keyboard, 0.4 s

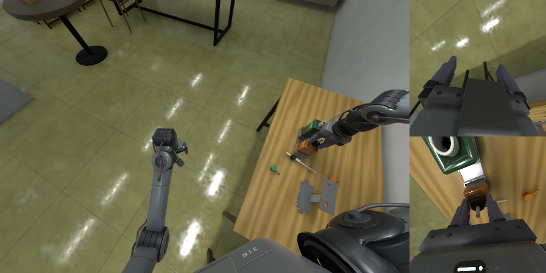R 527 595 244, 0 100 -1, 80 0 -59, 39. L -144 664 206, 0 100 0, 92 0 38, 94. Camera 1431, 0 91 42, 100 0 0

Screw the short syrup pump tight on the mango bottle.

R> a1 s1 q46
